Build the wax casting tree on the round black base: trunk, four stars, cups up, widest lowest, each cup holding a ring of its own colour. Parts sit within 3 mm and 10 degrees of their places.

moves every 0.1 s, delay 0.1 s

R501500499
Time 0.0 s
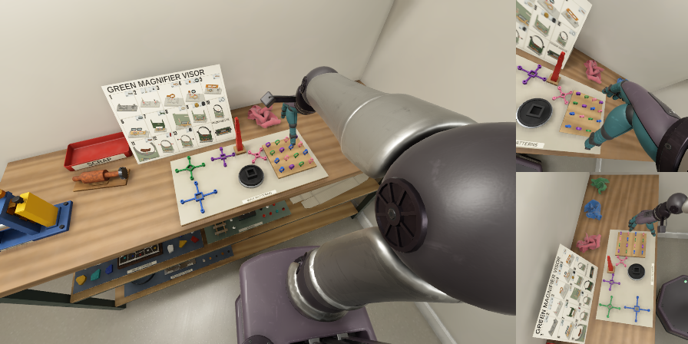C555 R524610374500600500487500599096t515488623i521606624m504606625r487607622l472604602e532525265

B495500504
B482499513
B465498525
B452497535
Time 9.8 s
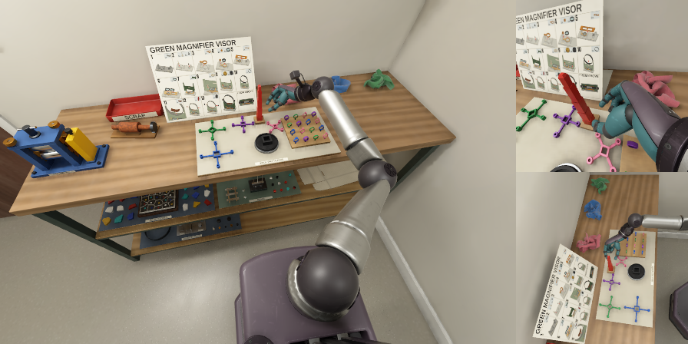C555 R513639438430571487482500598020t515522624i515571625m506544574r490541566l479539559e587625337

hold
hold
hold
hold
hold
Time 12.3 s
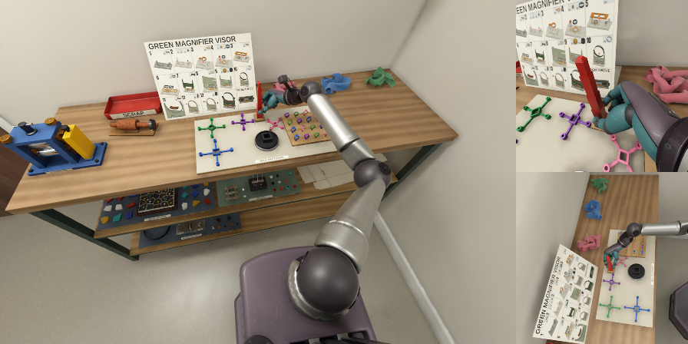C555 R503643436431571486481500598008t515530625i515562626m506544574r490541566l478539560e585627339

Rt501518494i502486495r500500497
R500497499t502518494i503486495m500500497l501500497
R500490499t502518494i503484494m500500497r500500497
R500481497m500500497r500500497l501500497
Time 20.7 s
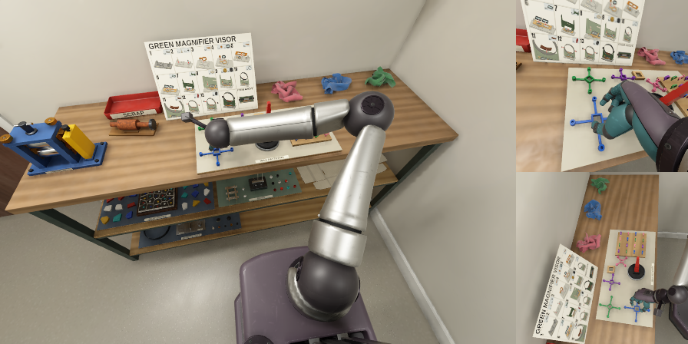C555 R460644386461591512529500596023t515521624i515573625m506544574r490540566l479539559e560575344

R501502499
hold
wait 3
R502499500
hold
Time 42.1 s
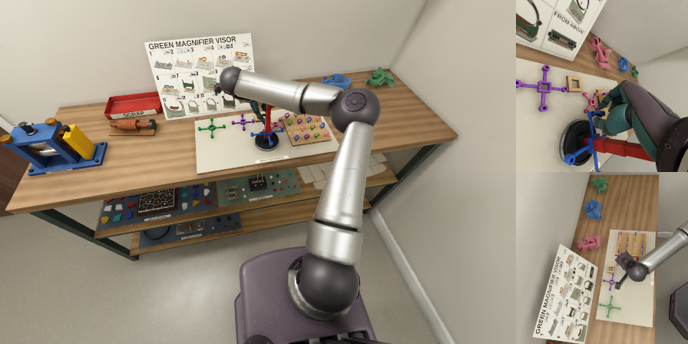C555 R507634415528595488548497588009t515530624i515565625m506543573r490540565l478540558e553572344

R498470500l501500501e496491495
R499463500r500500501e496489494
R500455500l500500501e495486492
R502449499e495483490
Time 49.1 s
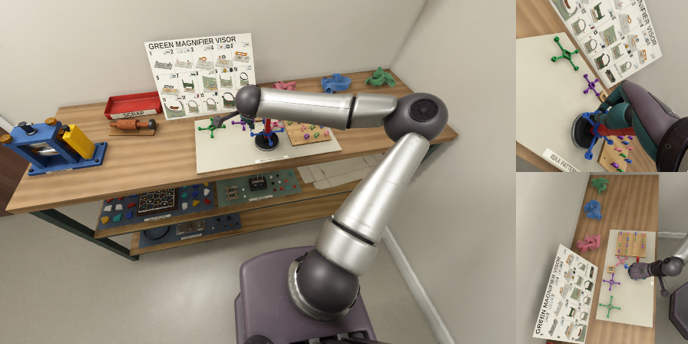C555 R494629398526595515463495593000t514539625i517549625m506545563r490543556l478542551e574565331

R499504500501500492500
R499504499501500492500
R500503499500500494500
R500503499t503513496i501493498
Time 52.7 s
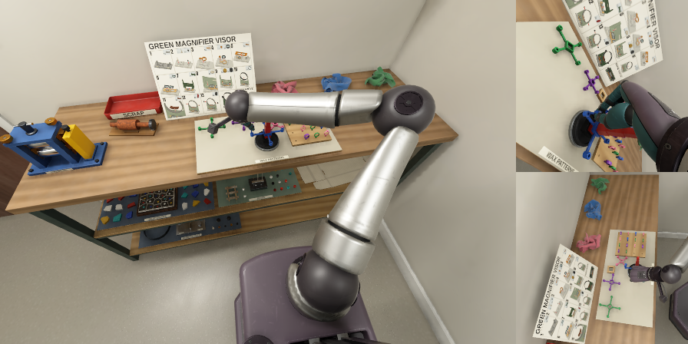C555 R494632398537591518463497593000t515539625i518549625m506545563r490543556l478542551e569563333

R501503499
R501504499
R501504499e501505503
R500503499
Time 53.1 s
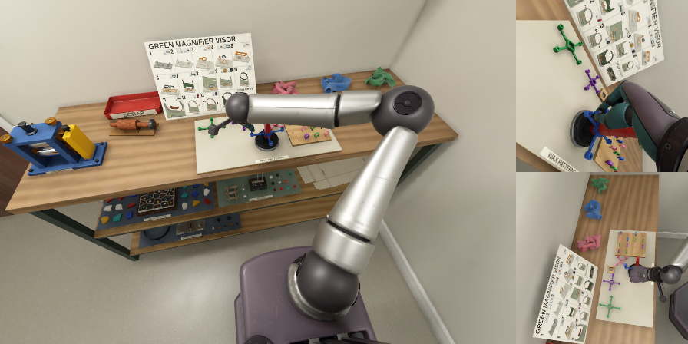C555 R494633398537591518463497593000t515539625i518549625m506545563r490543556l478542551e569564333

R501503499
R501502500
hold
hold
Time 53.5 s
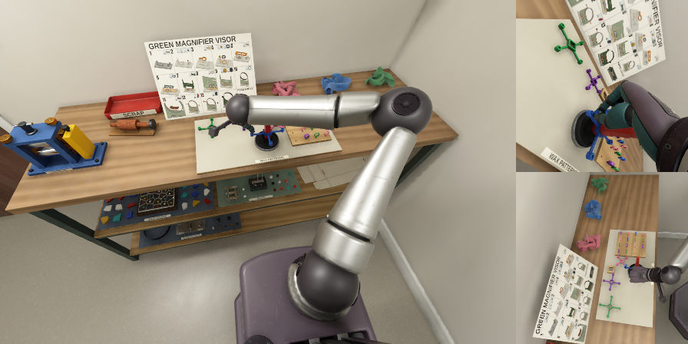C555 R495634398537591518463497593000t515539625i518549625m506545563r490543556l478542551e569565334

R500500499
hold
hold
hold
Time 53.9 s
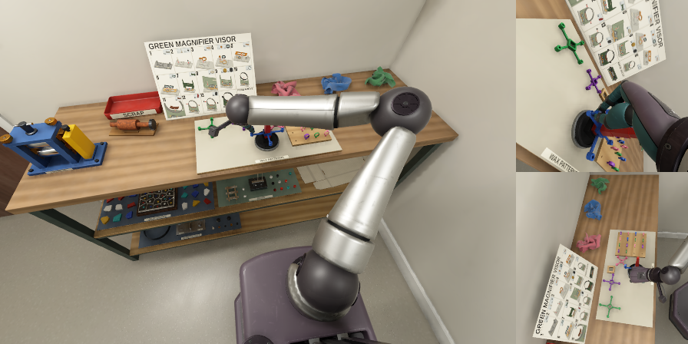C555 R494634398537591518463497593000t515539625i518549625m506545563r490543556l478542551e569565334

hold
Rt502510497i500495498
Rt501503499i500498499
Rt500499500i500501500
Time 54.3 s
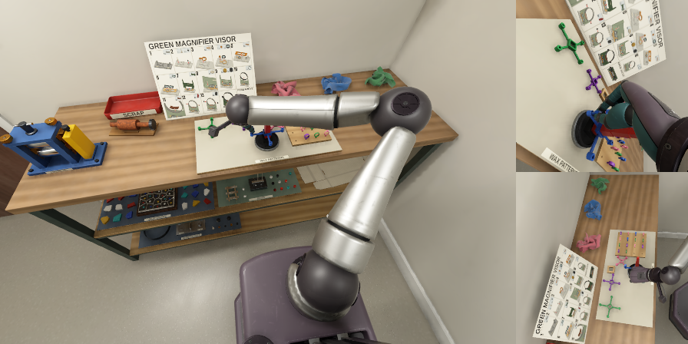C555 R494634398537591518463497593000t515538625i517549625m506545563r490543556l478542551e569565334

Rt500497500i500503501
Rt501496500i500506502
Rt501488499i498519501m500499505r500500503l501498502
Rt500491499m500498507r500499504l501497503
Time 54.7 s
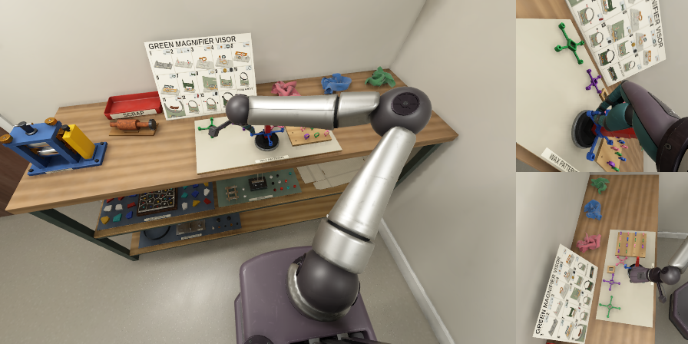C555 R494634398537591518463497593004t516532625i517556627m506545564r490542557l478541551e569565334

Rt499497499i498511499m500498507r500498507l500499504
Ri499502499m500501504r500499504l500499503
Rm500501503r500500504
R500497499t500501500i500498500m500500502r500500502l501500502
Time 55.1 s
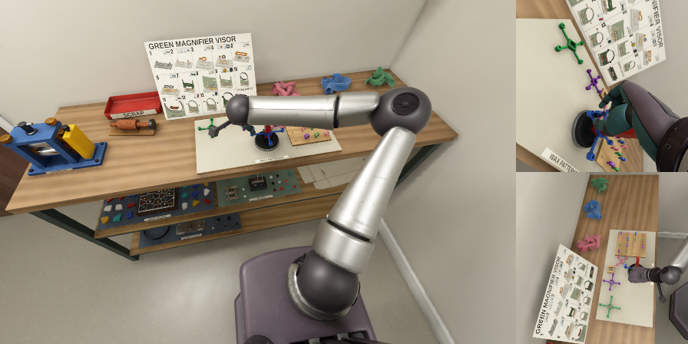C555 R494634398537591518463497593011t515528624i515566625m506544571r490541563l478539556e569565334

R499489498t500501500m500500502r500500502l501500502
R497478497m500500502r500500502
R497466497m500500502l500500502e499489492
R498456498r500499501e499487490
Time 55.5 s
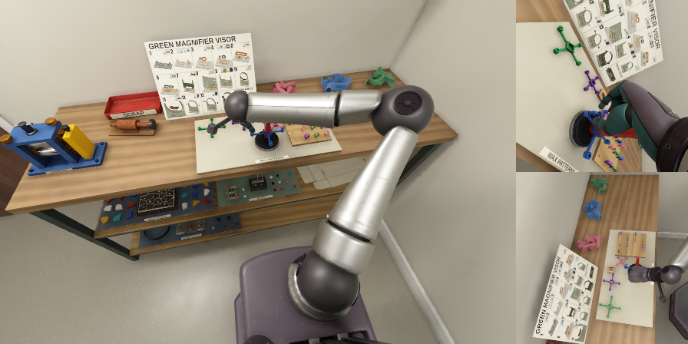C555 R494628398537591518463497593010t515529624i515564626m506544574r490541565l479539558e568562332

R499446498l500500502e499484487
R502437499e499481484
R509433501e502482482
R520436505500501500500e508486481
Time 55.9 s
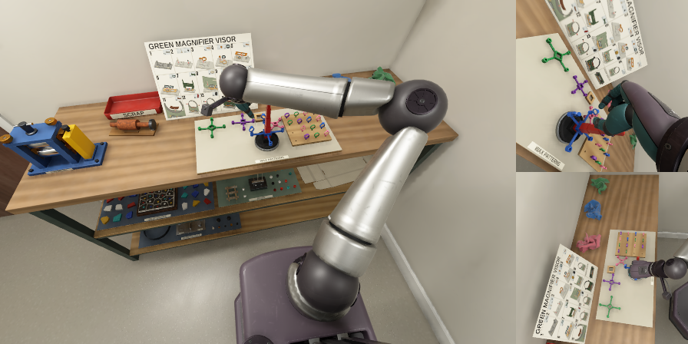C555 R494609398537591518463497593010t515529624i515564626m506543574r490540566l478539560e569557327

R537454510499502501500e519495482
R552476514498504503500e529503483
R561500516498504503500e536511484
R563517517499504503500e538517486
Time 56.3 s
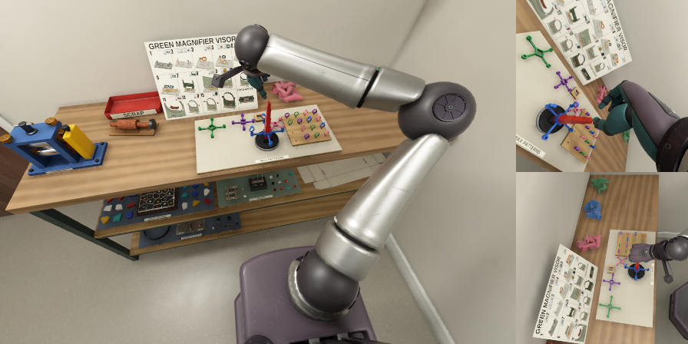C555 R509598402535592515466498594010t515529624i515564626m506543574r490540566l478539560e577556321

R561528516499504503500e537521488
R559534516499505503500e534523489
R557537515498505503500e531524490
R555539515498505503500e529525491
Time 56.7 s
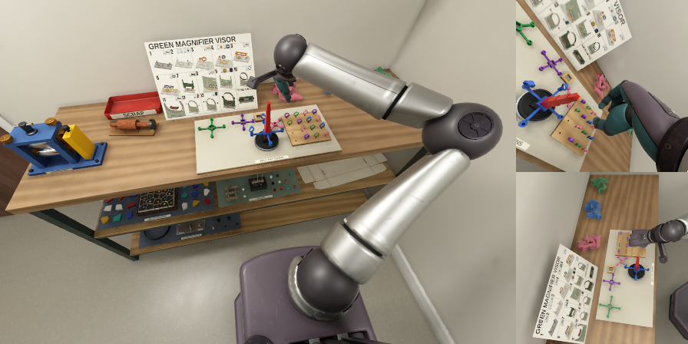C555 R529608408533594512471498596010t515529624i515564626m506543574r490540566l478539560e589563317

R554540514499504503500e527526492
R553541514499504503500e526526492
R553542514499504502500e524527492
R553541514499504503500e522528494
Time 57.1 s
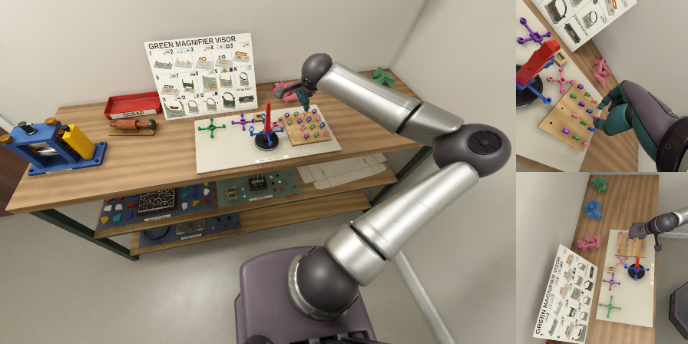C555 R547622413530595508476499597010t515529624i515564626m506544574r490540566l478539560e598572314

R552541514499504502500e520529494
R548538513499504502500e517527495
R536534509e512523498
R523527506500502501500
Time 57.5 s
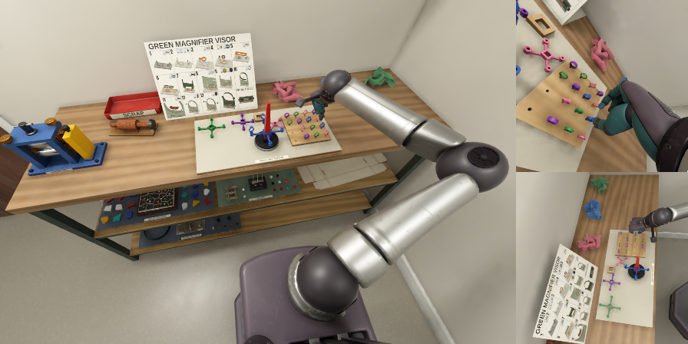C555 R563636417527596505480500598010t515529624i515564626m506544574r490540566l478539560e603582312

R511516502
R504507500
R500501499500500500500
hold
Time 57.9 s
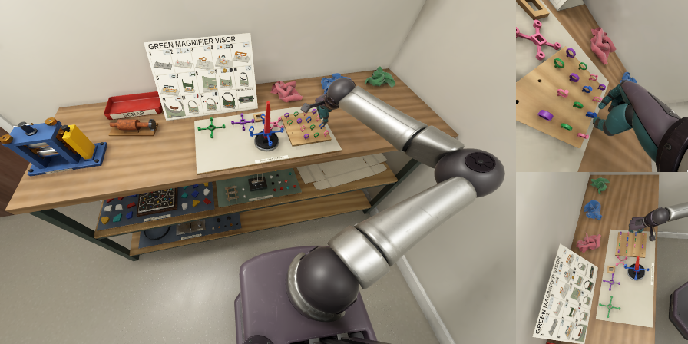C555 R566641418527596505481500598010t515529624i515564626m506543574r490540566l478539560e605584312

hold
R500506499500499500500
R501513498
R502518498
R501518498500499500500
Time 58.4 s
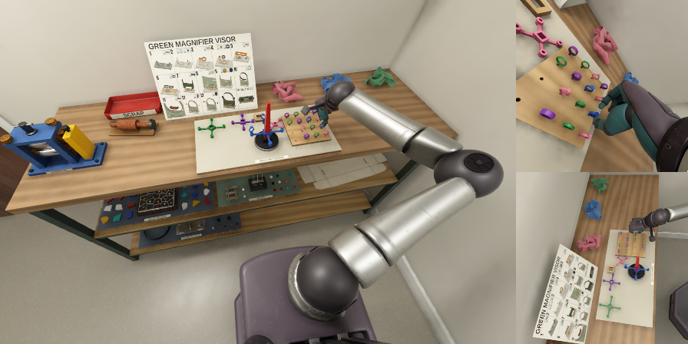C555 R567644418527596505480500598010t515529624i515564626m506544574r490540566l478539560e605585312

R500512498
hold
hold
Rt500505500i500495500
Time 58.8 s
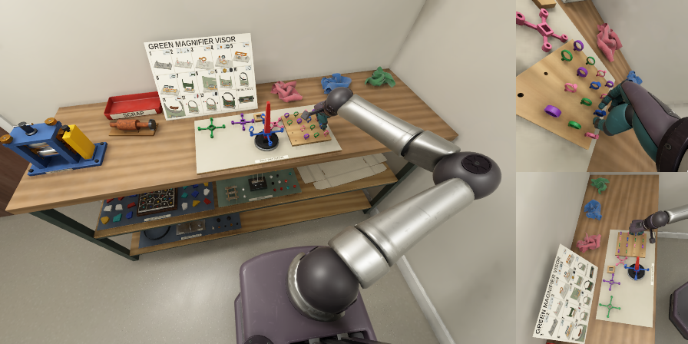C555 R567647418527596505479500598010t515529624i515564626m506543574r490540566l478539560e606587312

hold
Rt500505500i500494500
Rt500504500i501494500
Rt500504500i501494500
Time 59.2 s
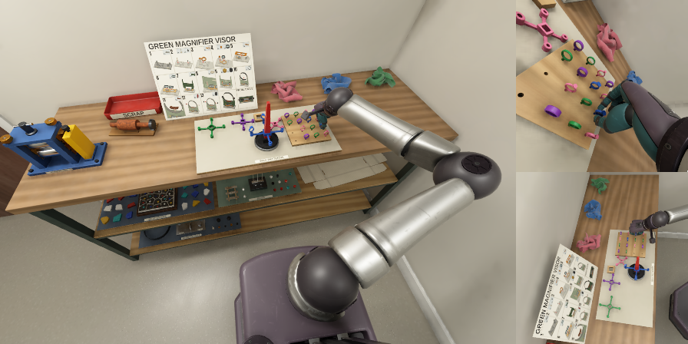C555 R567647418527596505479500598001t515535624i516558626m506544574r490540566l478539560e606587312

Rt500504500i501494500
Rt500504500i501495499
Rt500504500
R500497499t500505500
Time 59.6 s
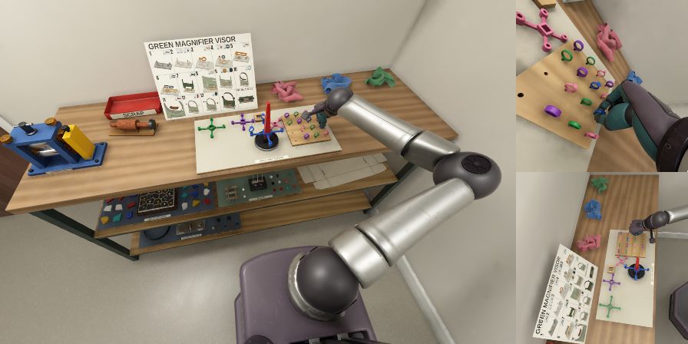C555 R567647418527596505479500598000t515539625i517552625m506544574r490540566l478539560e606587312

R499488499t500503499i500496499l501500499e500499499
R497478497t501507497i501491497m500500497r500500498l501501498
R489473489501499500500t501504498i501493498r500500497l501500497
R479474479501498500500m500500497r500500497
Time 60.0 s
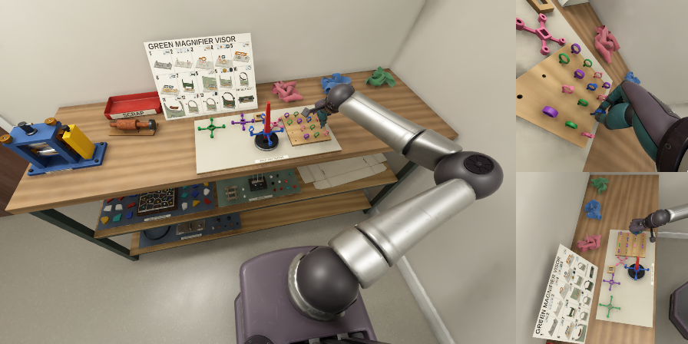C555 R566642417527596506479500598000t515540624i517551625m506544572r490540564l479539558e605584311

R467479467501497500500m500500497r500500497l500500498e501482486
R458484459501496500500t500505499m500500497r500501498l500501498e500482485
R453487454501495500500e499483486
R450488452501495500500r500501499e497482488
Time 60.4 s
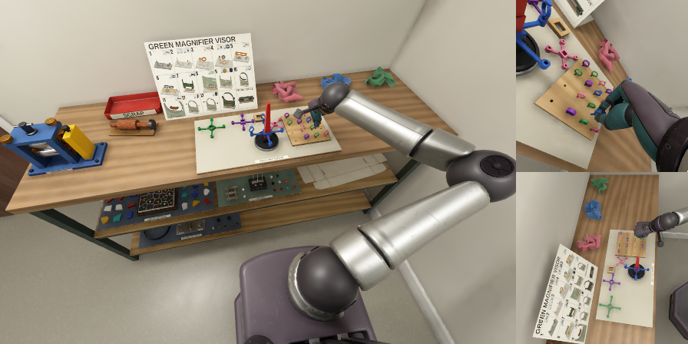C555 R553636405527596508475498597000t515539625i517551625m506544569r490541561l479540555e605578306

R449488453501495501500t501506498i501494498m500500499r500501498l500500499e495481491
R448488455501495501500t501507498i501493498m500500498l500501498e492481496
R445487461501495501500t501508497i501492497m500501498r500501498e487481504
R442487467501495500500t501509497i501491497m500500497r500501498l500501498e482482513
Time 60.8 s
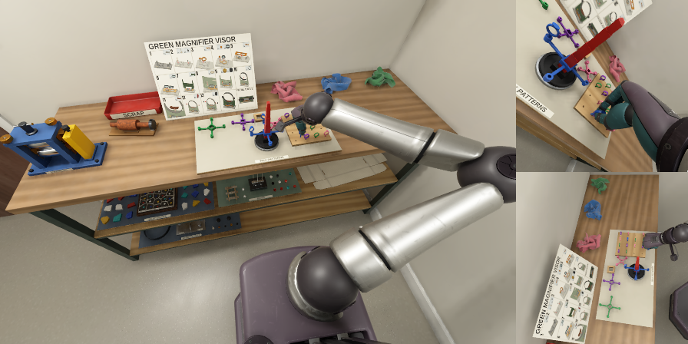C555 R536632390525596512469497595000t515539625i517550625m506544567r490542559l478541554e603572304

R440487479501495500500m500500497r500501498l500501498e475483524
R441488490501496500500i501494498m500501497r500501498e470485531
R452494499501497500500t501512497i501491497r500501498
R467500501500498501500l500500499
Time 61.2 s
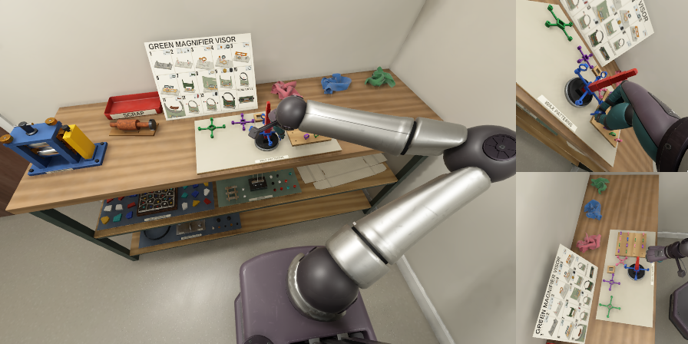C555 R516628385525596514465495593000t515539625i517549625m506545563r490543557l478542552e594566313

R483503501500498501500
hold
Ri502490496
hold
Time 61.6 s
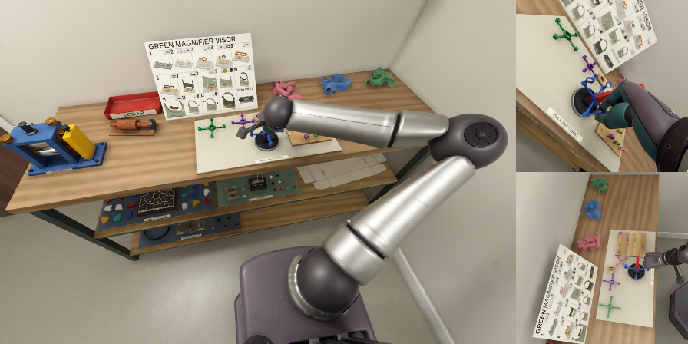C555 R512629386524596515463495593000t514540625i517550625m506545563r490543556l478542551e591566316

hold
hold
R500501500500500499500
R500503500499500498500
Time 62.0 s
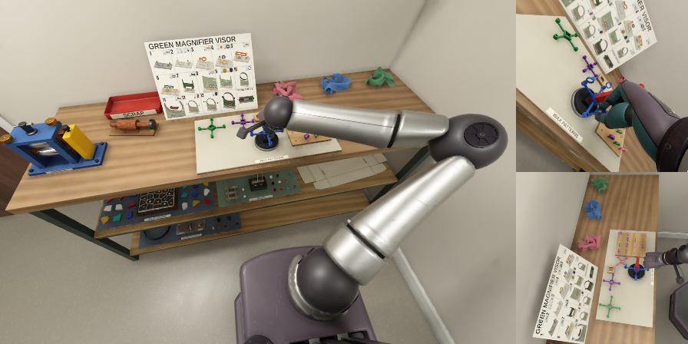C555 R512629386524596515463495593000t515540625i517550625m506545563r490543556l478542551e591566316

R500505500498500497500
R500505500498500497500
R500505500
R500504499
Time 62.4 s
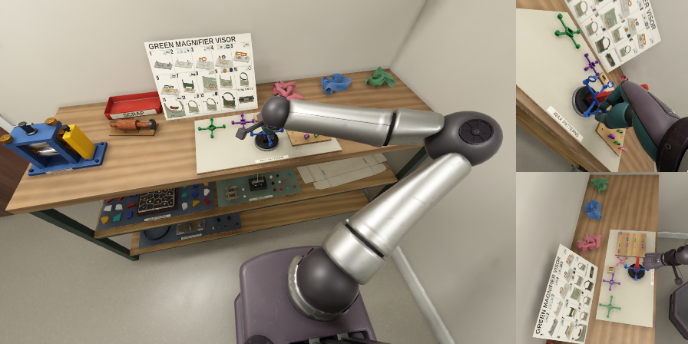C555 R512631386527595513463498593000t515540625i517550625m506545563r490543556l478542551e590566318

R500504499
R500503499
R500503499
R500503499
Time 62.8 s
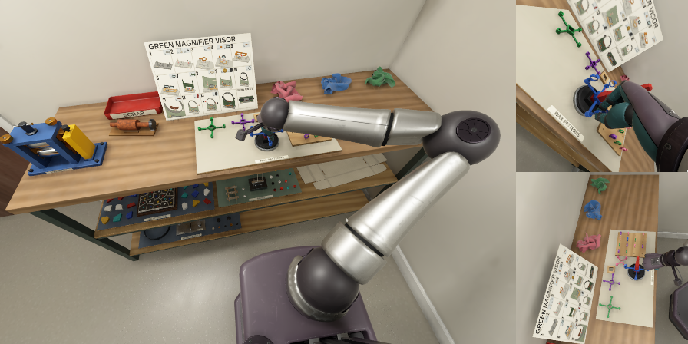C555 R512632386527595512463498593000t515540625i517550625m506545563r490543556l478542551e590566318

R500504499
R500504499
R501503499
R501502499
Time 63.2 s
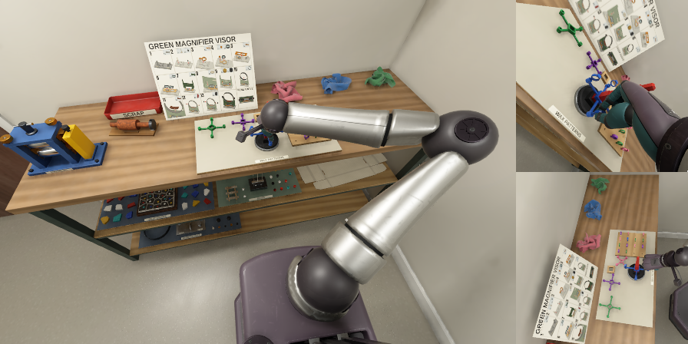C555 R512634386527595513463498593000t515540625i517550625m506545563r490543556l478542551e590566319

R501501499
hold
R500500499
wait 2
Rt501505498i501495498
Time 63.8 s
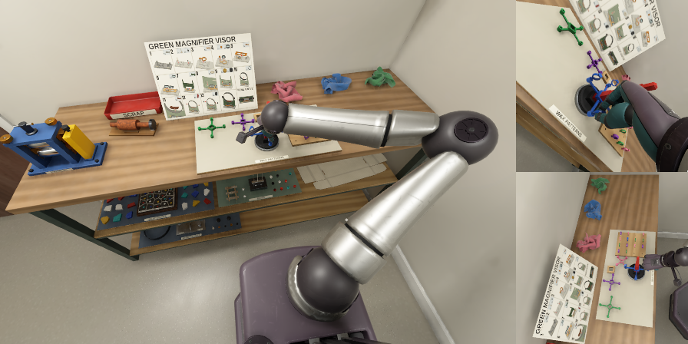C555 R512634386527595512463498593000t515540625i517550625m506545563r490543556l478542551e590566319

Rt499500500i500499500
Rt500498500i500502500
Rt500496500i499504500
Rt500491500i498512501m500499503r500499502l500499501
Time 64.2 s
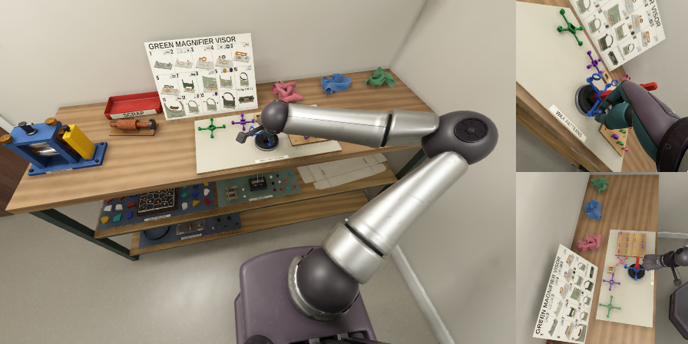C555 R512634386527595512463498593000t514538625i517552625m506545563r490543556l478542551e590566319

Rt500491500i498512500m500499507r500500504l500500503
Rm500500505r500498506l500499504
Rt501498499m500498505r500499503l501497504
Rm500499504r500500502l501498505
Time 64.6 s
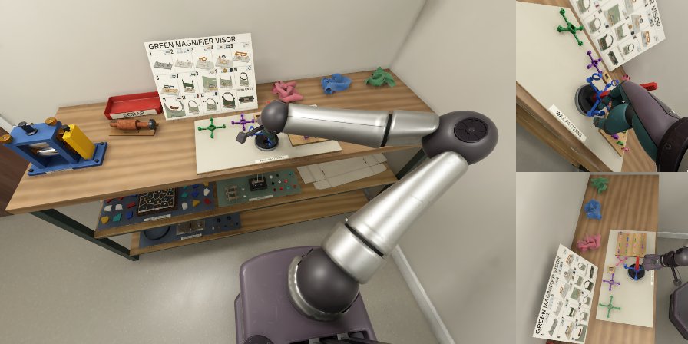C555 R512634386527595512463498593010t514529625i515564625m506544569r490541561l478540555e590566319

Rm500499504r500500502
R500494499
R499485498m500501502r500500502l500500502e500498498
R505482498500501500500r500500502
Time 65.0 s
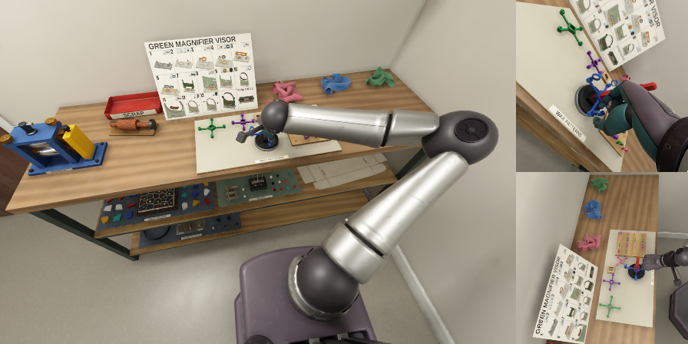C555 R512633386527595512463498593009t515530624i515564625m507543573r490541564l478539559e590566318

R518486498499502502500
R534495504499503503500r500499501
R547503513498504504500l501500500e528516478
R551508526498505504500r500499501e526522485
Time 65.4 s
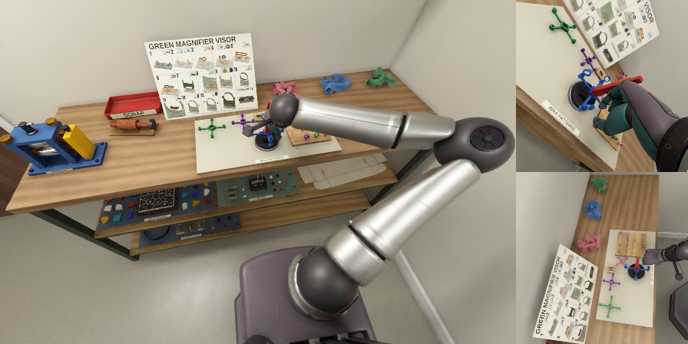C555 R521630388525596511466499594009t515530624i515564625m507544574r490541565l478539560e596567312

R549510537498506505500e520525494
R545510545499506505500e513525503
R541510549499506505500e508524509
R539509551499505504500e503523514
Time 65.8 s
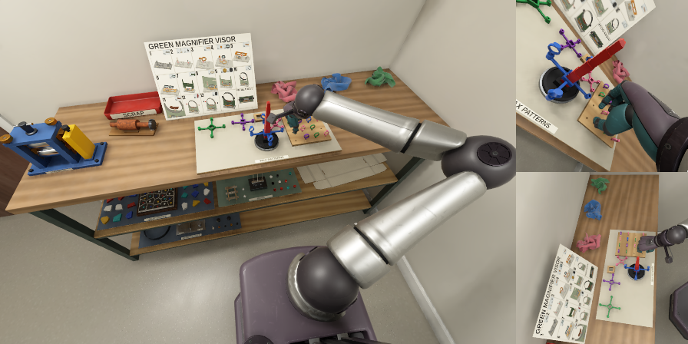C555 R536633401520598507472499596009t515530624i515564625m507544574r490540566l479539560e601576312

R537509552499505504500e500523518
R536508551499505504500e497523520
R535507550499505504500e495522521
R529509541499504503500e494520519
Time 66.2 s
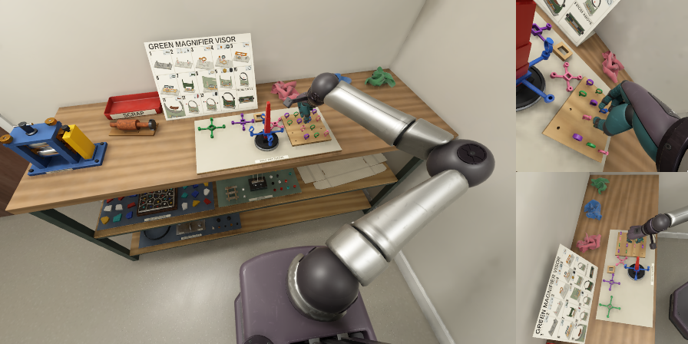C555 R549637419515599503478500598009t515530624i515564625m507544574r490540566l479539560e601584318

R520511529
R511511515
R504507506
hold
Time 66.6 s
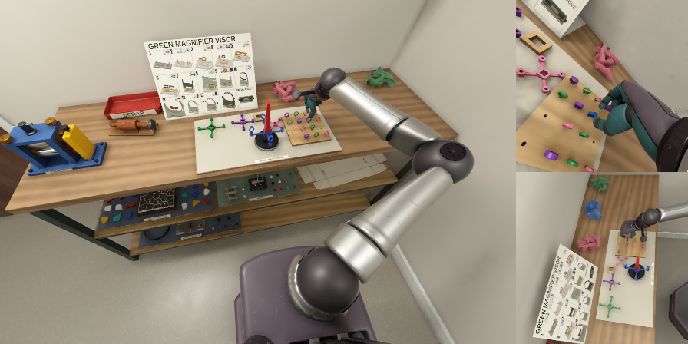C555 R554640427514599502480500598009t515530624i515564625m507544574r490540566l479539560e599588322

hold
hold
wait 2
R500506499
R501513499
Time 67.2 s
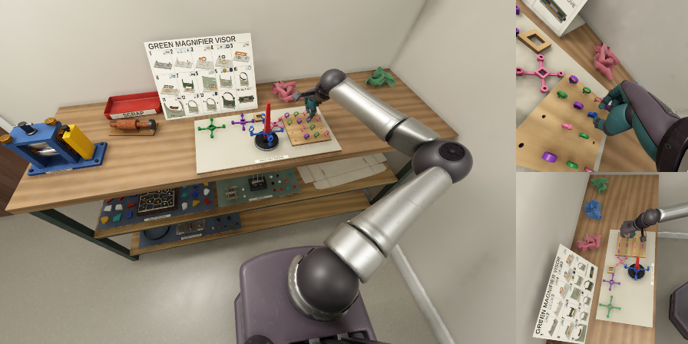C555 R554640427514599503480500598009t515530624i515564625m507544574r490540566l479539560e599588322

R501518499
R501517499
R500512498e502508501
hold
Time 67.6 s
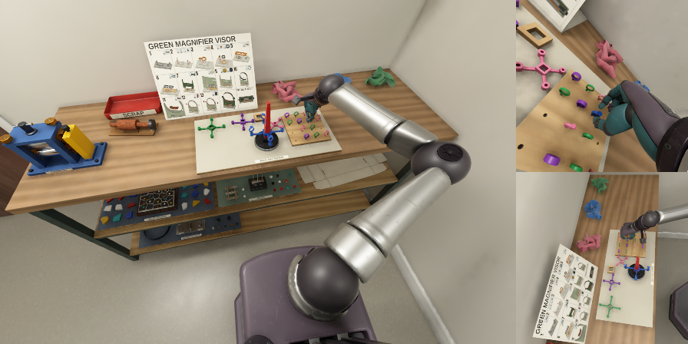C555 R555646427514599503480500598009t515530624i515564625m507544574r490540566l479539560e600590322

hold
Rt500504500i500495500
hold
Ri501495500
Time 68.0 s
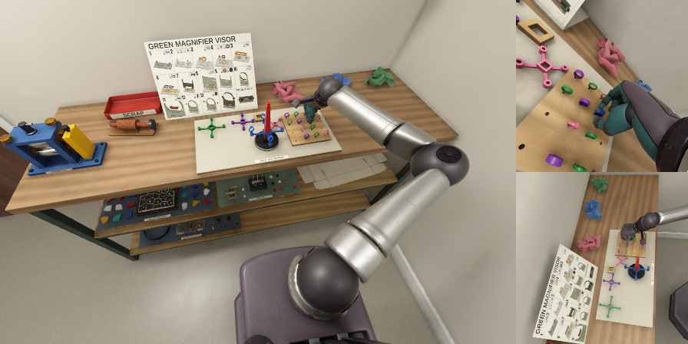C555 R554647427514599503480500598006t515531624i515562626m507544574r490540566l479539560e600591322

Rt500503500i501495500
Rt500503500i501495500
Rt500503500i500495500
Rt499503500i500495500
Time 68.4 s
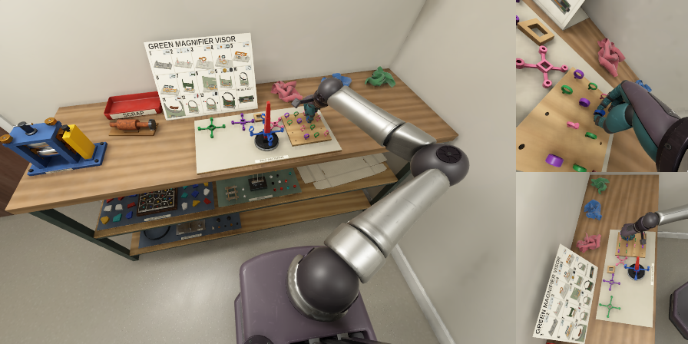C555 R554647427514599503480500598000t515535624i516556626m507544574r490540566l479539560e600591322

Rt499503501i500495500
R500498499t500504500
R499490499t500505500
R498480498t501504498i501497499
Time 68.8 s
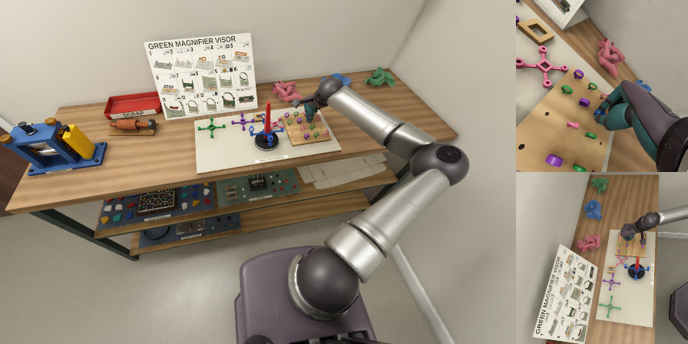C555 R554647427514599503480500598000t515537625i517551625m507544574r490540566l479539560e600591322

R491472493t501508497i501493498m500500498r500500498l500500498
R482471485501500500500t502510496i502491497m500500497r500500497e498484495
R470474475t501511497m500500497l501500497e498481493
R460477467502500500500i501491497m500500497r500500497e497479492
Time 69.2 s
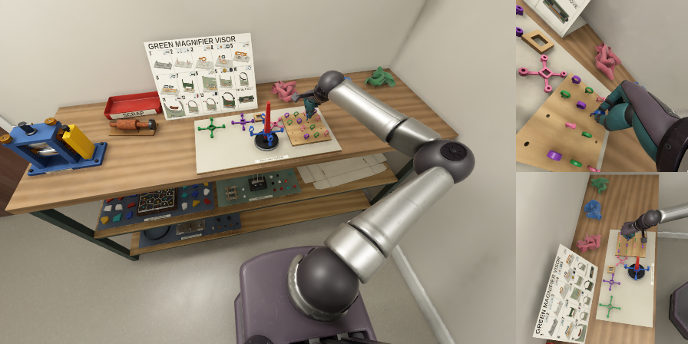C555 R551638424514599503480499598000t515539624i518549625m507544572r491540564l479539558e599585320

R454479463502500500500m500500497r500500497l501501497e495476492
R451480461502500500500m500500497e492476494
R453482462502500500500m500500497r499500497l500500498e491477496
R456484464502500500500m500500497l500500498e489479498
